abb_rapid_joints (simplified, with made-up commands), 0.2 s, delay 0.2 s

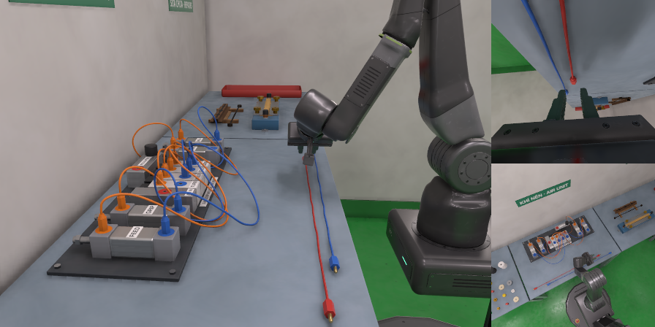R joints -2 25 125 -66 57 -36, 386 -186 858, 0 -77 -64, 100 0 0, 24. Torso joints 320. Base. Camera 457 857 1194, 9 -93 -34, -100 -9 -1
MoveAbsJ [-2.0,25.3,125.3,-66.3,56.6,-35.9], v10, fine, tool0;
g_MoveTo 24.2;
Set_torso [320.4];
Set_base [0.0,0.0,0.0];

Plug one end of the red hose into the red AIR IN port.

MoveAbsJ [0.3,26.3,125.6,-68.8,55.0,-34.9], v80, fine, tool0;
Set_base [0.0,-0.1,0.0];
